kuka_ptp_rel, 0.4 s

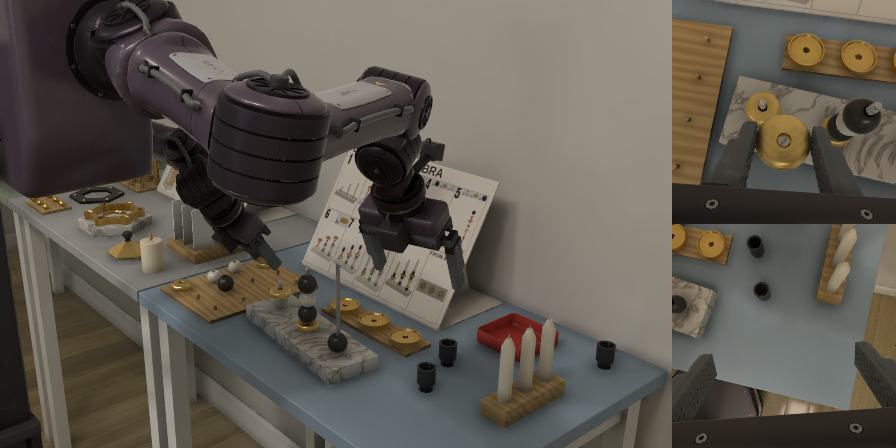R joints 116 104 -124 131 -61 -15 96, 392 -345 270, 41 13 -90, 29 -96 0, 110. L joints 40 38 -82 116 -37 -78 121, 416 58 152, 60 2 -80, 3 -100 0, 42. Torso joints 919. Base. Camera -353 -1063 709, 60 72 -34, 77 -64 0

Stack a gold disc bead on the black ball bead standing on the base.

R: PTP_REL {A1 -0.06, A2 0.00, A3 -0.10, A4 0.06, A5 0.12, A6 -0.12, A7 -0.01}
L: PTP_REL {A1 -3.14, A2 -12.94, A3 11.06, A4 -4.61, A5 -12.78, A6 1.19, A7 -8.69}
L: GRIP(36.3)
